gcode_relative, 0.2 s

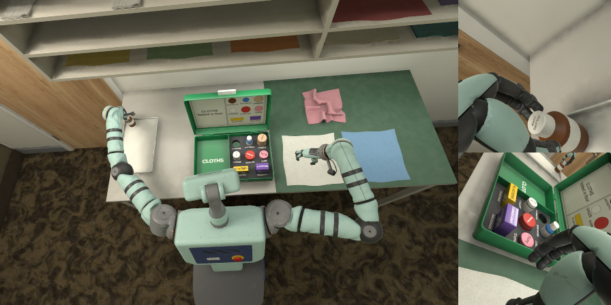R 367 -379 182, 0 0 -100, 46 89 0, 48, tips 13 9 104, 18 69 106, 3 70 105. L 728 528 84, 0 0 -100, -91 -42 0, 35, tips 13 -15 104, 18 -63 105, 3 -63 105. Base. Camera -11 -97 1209, 40 5 -92, -4 -100 -7

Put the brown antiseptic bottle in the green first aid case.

T1 G91 G1 X0.0 Y0.0 Z0.0 A0.0 B0.0 C0.0 S48.4
T2 G91 G1 X0.0 Y0.0 Z0.0 A0.0 B0.0 C0.0 S26.5
